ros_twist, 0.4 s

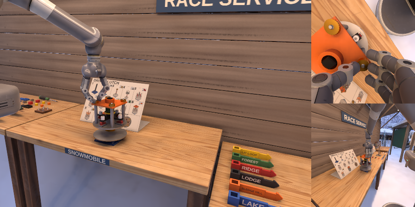R 531 -86 237, 0 0 -100, -74 68 -1, 15, tips 0 -19 174, 30 15 177, 0 20 178, -30 16 177. Base. Camera -290 -714 496, 90 34 -27, 36 -93 5

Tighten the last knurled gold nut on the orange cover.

twist: {linear: {x: 0.002, y: -0.001, z: 0.030}, angular: {x: 0.00, y: 0.00, z: -0.48}}
gripper: {position: 0.011}
thumb: {thumb_x: 0.000, thumb_y: 0.000, thumb_z: 0.000}
index: {index_x: 0.000, index_y: 0.000, index_z: 0.000}
middle: {middle_x: 0.000, middle_y: 0.000, middle_z: 0.000}
ring: {ring_x: 0.000, ring_y: 0.000, ring_z: 0.000}
cmd_vel: {linear: {x: 0.000, y: 0.000}, angular: {z: 0.000}}
